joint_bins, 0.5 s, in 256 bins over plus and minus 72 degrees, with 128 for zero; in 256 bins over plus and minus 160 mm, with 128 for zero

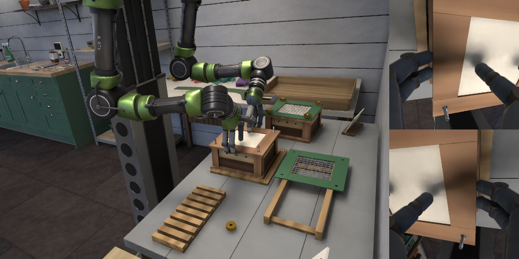R joints -17 -20 115 53 -80 103, 325 -22 112, 1 26 -97, 1 -97 -26, 53, tips 0 -36 146, 12 34 146, -12 34 146. L joints 8 -21 116 56 -98 90, 325 128 110, 1 -26 -96, 2 -96 26, 52, tips 0 36 146, 12 -33 146, -12 -33 146. Torso joints 788. Base. Camera 702 -812 565, -52 75 -40, 84 53 -10

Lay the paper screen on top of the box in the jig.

136 127 135 129 118 128 99 128 128 128 128 134 129 128 133 129 137 129 134 129 117 129 100 128 128 128 128 123 129 128 122 130 128 128 128 128
